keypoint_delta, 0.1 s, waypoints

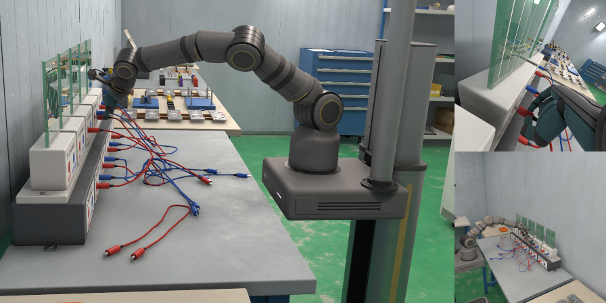R -335 310 1433, -36 93 -3, -8 0 100, 2, tips 12 29 90, 15 49 92, 5 38 53. Base. Camera 439, 1 26 97, 100 -5 0

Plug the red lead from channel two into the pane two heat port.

R490502519507494463507500454t504518489i504484488m500500499 B500501500
